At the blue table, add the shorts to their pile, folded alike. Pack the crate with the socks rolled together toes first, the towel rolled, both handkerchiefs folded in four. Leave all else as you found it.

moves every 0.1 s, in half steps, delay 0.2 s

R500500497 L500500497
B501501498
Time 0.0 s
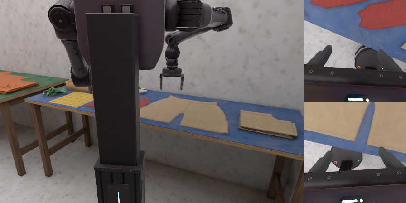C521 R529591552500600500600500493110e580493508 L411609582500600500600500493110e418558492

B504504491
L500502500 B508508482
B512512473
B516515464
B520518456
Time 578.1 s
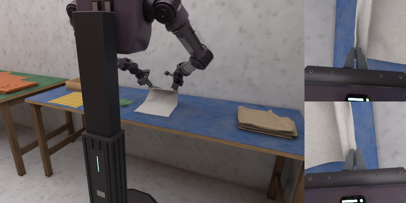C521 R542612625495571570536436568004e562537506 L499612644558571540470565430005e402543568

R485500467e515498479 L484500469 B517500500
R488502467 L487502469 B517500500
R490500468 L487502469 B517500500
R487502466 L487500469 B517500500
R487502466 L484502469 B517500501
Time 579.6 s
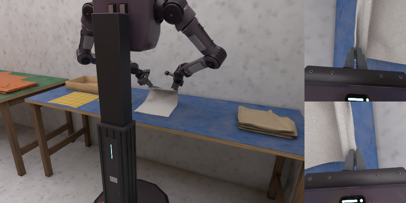C521 R542612626495571570536436568004e579537512 L499612645558571540470565430005e393545580

R490500474500502500500 L488502477 B512500500
R492500475 L491500477 B512500500
R492500478 L489500478 B511500500
R492502481 L491502482 B511500500
R492502481 L491502482 B510500501
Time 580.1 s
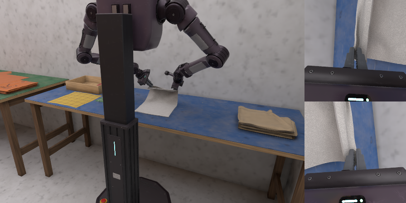C521 R543612626495571570537436567004e583536513 L499612645558571540470565430005e391544583

R494502482 L493500484 B509500501
R494500485 L493502484 B507500500
R494500485 L491502485 B506500500
R496502486 L495500488 B506500500
R496502489 L495500491 B505500500
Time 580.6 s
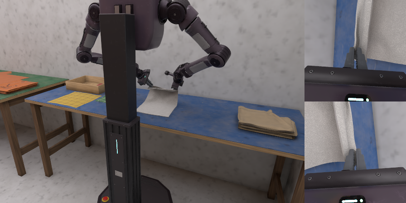C521 R543612626495571570537436567004e585536515 L499612645558571540470564430005e390543585

R496502492 L495502493 B504500500
R498500493 L495502493 B503500500
hold
L498500496 B501500500
hold
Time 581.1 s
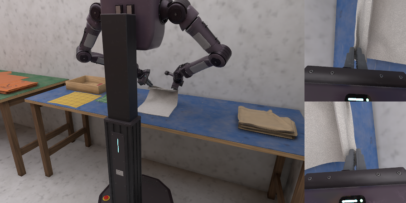C521 R543612626495571570537436567004e586536516 L499612645558571540470565430005e390543587

R500502497
hold
hold
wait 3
Re504506498 L498500499e496508502
R498500499e507512498 Le493514502
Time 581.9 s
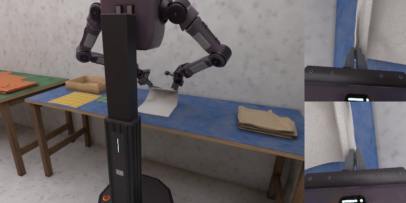C521 R543612626495571570537436567004e586536516 L499612645558571540470565430005e390543587

Re508514496 Le492516504
Re508514496 Le492516504
Re509516495 Le492520504
R500498497e511518496 Le492522504
R501498498e511520496 L500500497e491526505
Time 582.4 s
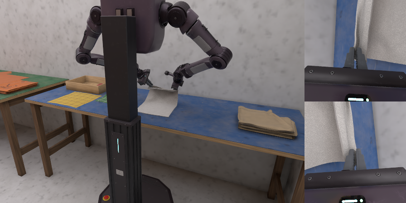C521 R542612626495571570536436567004e588540515 L499612645558571540470565430005e388548587

Re511524496 Le492528506
Re511526496 Le491530508
Re511526496 L498500499e491530508
Re510526498 Le494532508
Re510526498 Le494532508
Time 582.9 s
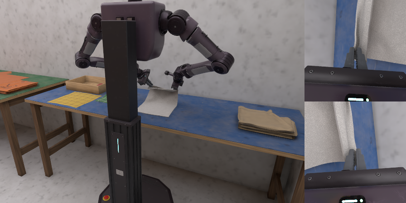C521 R543612626495571570537436567004e591546514 L499612645558571540470565430005e386555589

Re508528499 Le495532509
Re508528499 Le497532510
Re509528502 Le498534509
Re509528502 Le500534510
Re507530504 Le500534510
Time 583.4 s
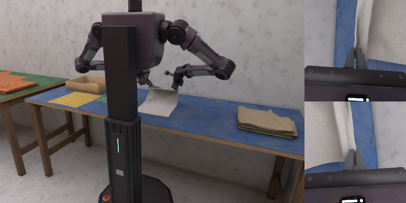C521 R543612626495571570536436567004e593554514 L499612645558571540470565430005e384564591

Re507530504 Le501534511
Re506530505 Le503534513
R500504497e506530505 L500502500e504534514
Re506530508 Le505534512
Re504526508 Le504530511
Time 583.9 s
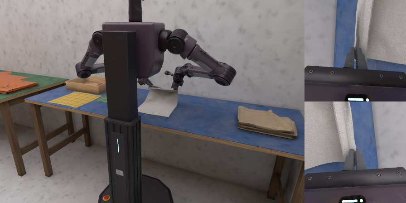C521 R543612626495571570537436567004e595562515 L499611645558571540470565430005e384573594

Re502520507 Le505522509
Re502514504 Le505516507
L498502499
Re502506504 Le502506504
hold
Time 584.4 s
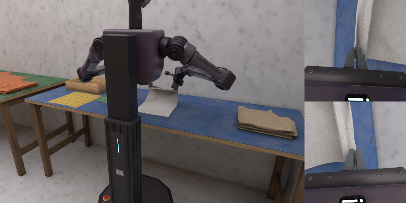C521 R543612626495571570537436567004e596567516 L499612645558571540470565430005e385579596

hold
hold
hold
hold
R502510504496500502500 L502510504496500502500
R505518509492500504500 L504518511492500504500
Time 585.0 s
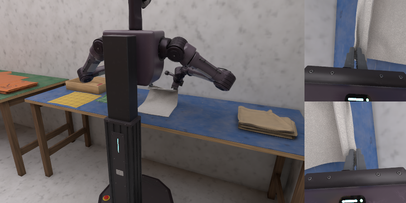C521 R543612626495571570536436567004e596568517 L499612645558571540470565430005e385579596

R509524518486500507500 L506526518486500507500
R511528522482500509500 L508530522482500509500
R512530523481500510500 L509532523480500509500
R511532522481500510500 L509532520480500509500
R509530518480500509500 L508530519481500510500
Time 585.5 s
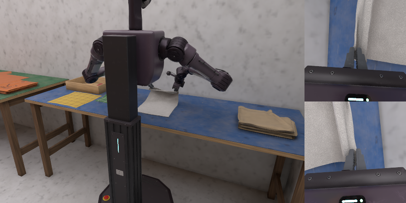C521 R545618631490579561541448575004e593571525 L501618650554579530467552422005e395582602

R509528518480500509500 L506530518481500510500
R507528516481500510500 L506528518480500509500
R507530514481500510500 L506528515478500511500e543486538
R508528512478500511500 L505528512477500512500e540474546
R507528514475500511500 L504528514475500511500e541468547
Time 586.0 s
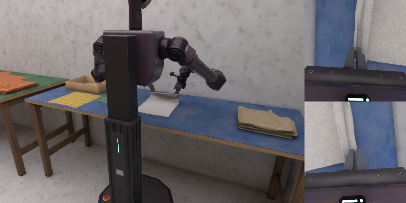C521 R547626637481587545545467583004e589573537 L504626655547587513463533413005e408581611

R505526512474500512500 L504526514475500511500e544466544
R505526509474498512500e483480558 L503526513475500511500e548464542
R504526508475498511500e487470559 L504524508475500511500e553462539
R504524508477500512500e486466558 L504524508475500511500e557460534
R503520505481500510500e485472550 L502520507480500509500e551466526
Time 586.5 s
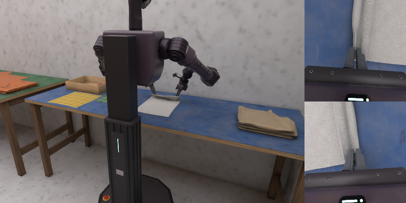C521 R549633640470592523547493588004e585569553 L505633659537592491461507408005e420572623

R503512503486500507500e486480535 L499514504486500507500e539474519
R501506498
R501502498497500500500 L498500499499500502500
hold
L498502499
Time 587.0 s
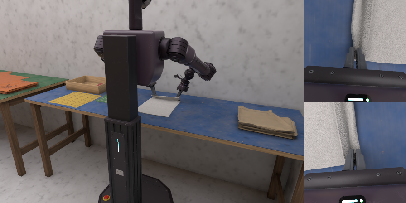C521 R549636642464593513547505588004e582565560 L506636660533592481461495408005e428567627

hold
R500500497
hold
R501502498 L498502499
R502506501e502492504 L499506502
R500508503e502488507 L500510503e506488508
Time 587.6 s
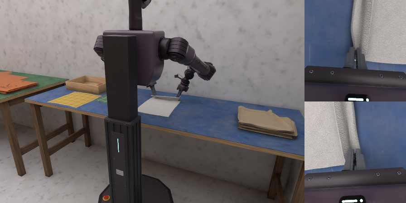C521 R550637642465593513547505588004e582565560 L506637660533592481461495408005e428567627

R503510503e499490507 L502510504e508484509
R503512503e496494507 L501510506e508488506
R502512504 L500512503e509492505
R502510504 L501508506e509490505
R500506503 L500506503e508490506
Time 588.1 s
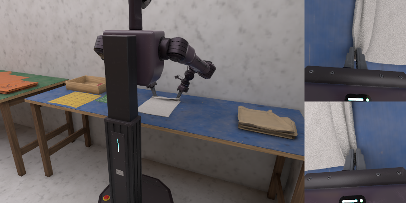C521 R550639643464593513547506588004e582563562 L506639662533592481461495408005e429564628

R500504500 L500504500
hold
L498502499
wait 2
R499502494500500500510 L498502496500500500510
R498502493500500500520 L496502492500500500519
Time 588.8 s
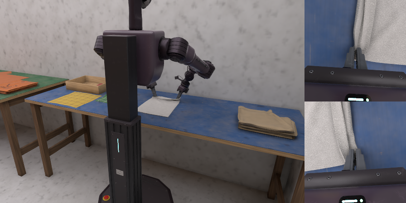C521 R550640644465593513547506588004e581563563 L507640662533592481461495408005e430563629

R498502490 L495500491
R496500489500500500527 L495500491500500500526
R495500491 L496500492
R495496493500500500508 L498498493500500500511
R498488496 L498488496
